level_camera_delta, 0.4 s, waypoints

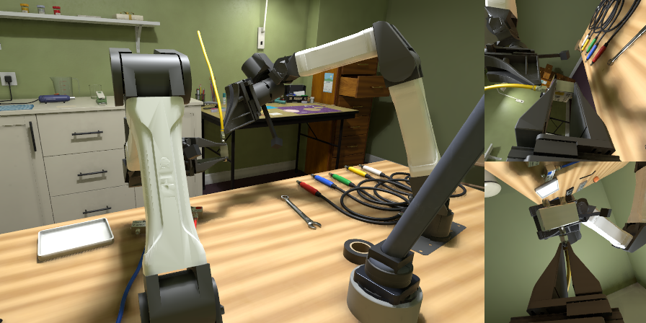R -32 171 766, -74 28 -62, 56 -26 -79, 8. L -41 210 718, 82 1 57, 11 98 -18, 27. Camera 363, 1 31 95, 100 -2 0

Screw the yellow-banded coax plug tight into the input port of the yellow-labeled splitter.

R500501498500499500492 L500500500500500500490
